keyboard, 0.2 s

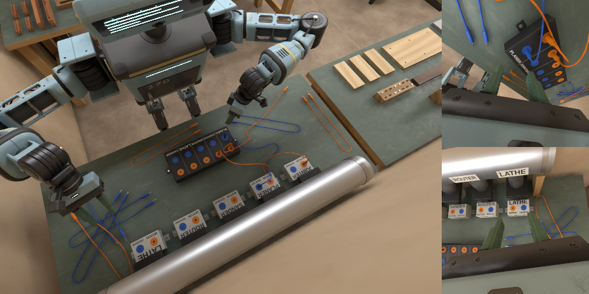R -321 645 59, 37 78 -50, -81 0 -59, 46. L 52 788 465, -32 94 -12, -30 -22 -93, 45. Base. Camera 935, 2 92 39, 100 -2 0

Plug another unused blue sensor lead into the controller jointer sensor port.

L> d13 f19 w43 i8 q3 j15
